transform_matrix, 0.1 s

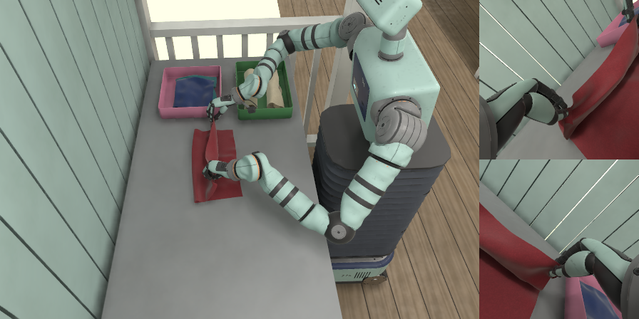R 579 -115 83, 41 13 -91, 91 4 41, 0, tips 12 33 106, 17 44 106, 2 43 107. L 574 158 84, 30 -19 -93, -90 26 -34, 0, tips 13 -34 103, 17 -45 104, 4 -44 104. Base. Camera 483 920 1067, 0 -65 -76, -100 2 -2
right matrix: -0.092 0.909 0.406 0.579 0.991 0.045 0.125 -0.115 0.096 0.414 -0.905 0.083; gripper: 0.000; thumb: 0.012 0.033 0.106; index: 0.017 0.044 0.106; middle: 0.002 0.043 0.107
left matrix: -0.313 -0.902 0.297 0.574 -0.945 0.264 -0.195 0.158 0.097 -0.342 -0.935 0.084; gripper: 0.000; thumb: 0.013 -0.034 0.103; index: 0.017 -0.045 0.104; middle: 0.004 -0.044 0.104
base: 0.000 0.000 0.000

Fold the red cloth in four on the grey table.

right matrix: -0.110 0.909 0.403 0.566 0.989 0.057 0.140 -0.116 0.104 0.413 -0.905 0.070; thumb: 0.014 0.051 0.100; index: 0.016 0.032 0.102; middle: 0.004 0.036 0.104
left matrix: -0.344 -0.901 0.266 0.561 -0.936 0.307 -0.171 0.156 0.073 -0.308 -0.949 0.071; thumb: 0.014 -0.044 0.100; index: 0.017 -0.039 0.102; middle: 0.004 -0.041 0.103
